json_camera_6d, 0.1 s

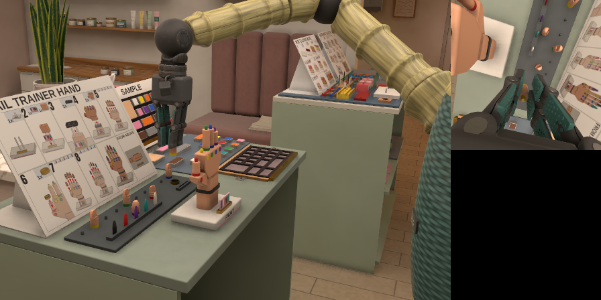R -129 -27 1146, -6 97 23, -92 -14 37, 16. Camera 481, 2 -95 -30
{"arm": {"position": [-0.129, -0.027, 1.146], "rotation": [-0.389, 0.185, -0.902, -0.919, -0.142, 0.367], "gripper": 0.016}}

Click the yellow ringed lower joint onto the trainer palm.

{"arm": {"position": [-0.109, -0.049, 1.100], "rotation": [-0.393, 0.186, -0.901, -0.918, -0.134, 0.373], "gripper": 0.000}}
